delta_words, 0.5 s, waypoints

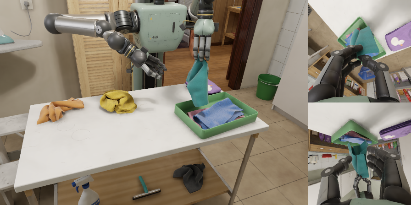R 36 395 912, 81 56 -16, 19 -1 98, 37, tips 0 -28 145, 23 26 147, 0 26 147, -23 26 147. L 205 295 871, 4 99 -13, 31 11 94, 0, tips 0 5 143, 23 -2 144, 0 -12 148, -23 -1 144. Base. Camera 1374, 2 51 86, 100 -3 0

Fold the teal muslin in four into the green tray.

R right 0 close 1t500499500i500501500m500501500r500501500 L right 1 away 1t500493497i500500500m500511496r500499500 B500500500
